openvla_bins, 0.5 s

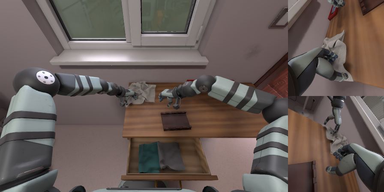R 123 39 656, -1 65 76, -71 -54 45, 40, tips 12 13 104, 17 65 105, 3 66 105, -10 66 102. L -88 33 742, 0 64 77, -74 52 -43, 56, tips 12 -5 105, 18 -74 106, 4 -74 105, -11 -74 103. Base. Head 0 50. Camera 1420, 0 -64 -77

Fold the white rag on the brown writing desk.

128 128 128 128 128 128 126 128 128 128 128 128 128 128 128 128 128 128 128 124 129 127 128 111 107 136 128 122 128 128 134 128 128 135 128 128 134 128 128 128 128 128 128
